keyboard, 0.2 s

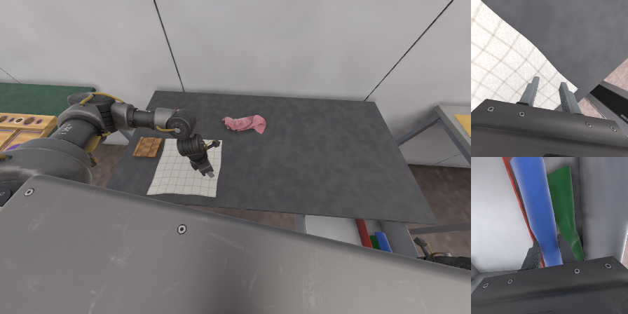R 668 814 -61, -11 99 1, 99 11 -7, 32. L -118 652 302, 17 99 -1, 44 -9 -89, 40. Base. Head 12 60. Camera 1524, 0 87 50, 100 0 0

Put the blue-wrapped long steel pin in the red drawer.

R> x10
